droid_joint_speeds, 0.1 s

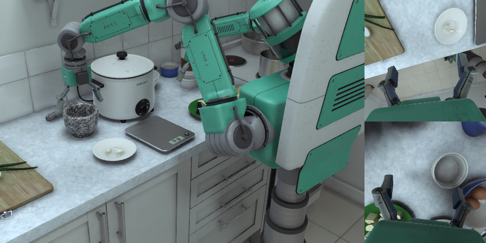R joints 115 4 39 55 -42 -57 16, 711 -134 75, 24 8 -97, 26 -97 -1, 116. L joints 153 -4 -43 95 23 -68 -48, 438 519 233, 0 0 -100, 0 -100 0, 116. Torso joints 299. Base. Camera -709 1056 860, 68 -56 -48, -63 -78 2

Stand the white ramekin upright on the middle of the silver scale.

[-0.12, 0.24, 0.27, -0.02, -0.15, 0.03, -0.77, 0.00, 0.00, 0.00, 0.00, 0.00, 0.00, 0.00, 0.00, 0.00, 0.000, 0.000, 0.000, 0.00]
